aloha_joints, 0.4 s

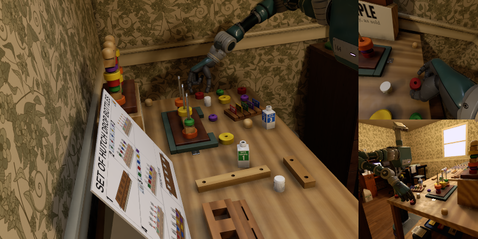R joints 69 90 -94 111 57 -26 67, 490 -365 35, 15 38 -91, 94 -34 1, 32, tips 15 14 124, 15 79 125, 6 44 74, -10 40 66, -21 39 60. Torso joints 703. Base. Camera 712 920 572, -9 -89 -45, -98 15 -10
[1.210, 1.572, -1.641, 1.929, 1.004, -0.451, 1.176, 0.34, 0.015, 0.014, 0.124, 0.015, 0.079, 0.125, 0.006, 0.044, 0.074, -0.010, 0.040, 0.066, -0.021, 0.039, 0.060, 0.703, 0.000, 0.000, 0.000]

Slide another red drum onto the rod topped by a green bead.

[1.178, 1.548, -1.659, 1.903, 0.930, -0.410, 1.239, 0.24, 0.015, 0.020, 0.124, 0.015, 0.071, 0.125, 0.006, 0.044, 0.073, -0.010, 0.040, 0.066, -0.021, 0.039, 0.060, 0.703, 0.000, 0.000, 0.000]
